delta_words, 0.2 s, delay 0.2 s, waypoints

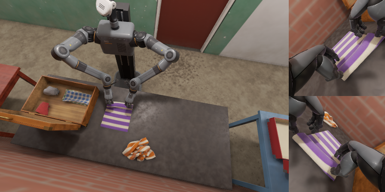R -264 1151 447, 0 100 -9, 7 -9 -99, 37, tips 17 20 123, 26 73 124, 6 73 124, -15 73 121. L -106 1151 422, -1 100 -8, 38 8 92, 36, tips 17 -21 123, 26 -73 125, 6 -74 124, -15 -73 121. Base. Camera 1999, 2 92 39, 100 -3 0

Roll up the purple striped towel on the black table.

R right 2 down 27 away 6 tipnear 9 tipright 1 close 4t500504500i500498500r500500500 L right 1 down 26 away 8 tipnear 8 tipleft 4 close 1t499500500i500501500r500500500 B500500499
